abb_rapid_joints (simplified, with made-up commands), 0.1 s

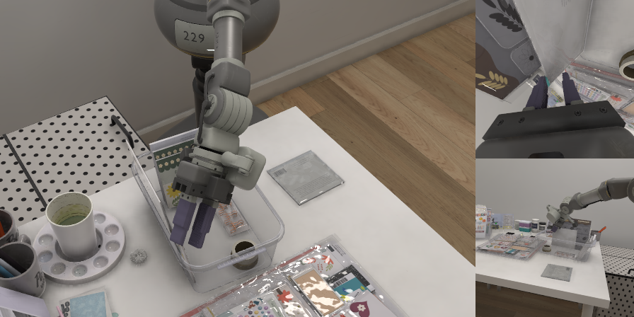R joints -21 79 -15 34 -23 29 -9, 851 159 119, 72 -16 -68, -47 60 -64, 31. Torso joints 87. Camera 1540 411 1004, -70 -16 -69, -22 98 -1
MoveAbsJ [-20.5,79.4,-14.8,33.9,-23.2,28.8,-8.6], v10, fine, tool0;
g_MoveTo 31.0;
Set_torso [86.5];

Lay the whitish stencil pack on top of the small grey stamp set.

MoveAbsJ [-22.8,78.7,-16.9,37.7,-23.8,26.7,-5.2], v200, fine, tool0;
g_MoveTo 27.0;
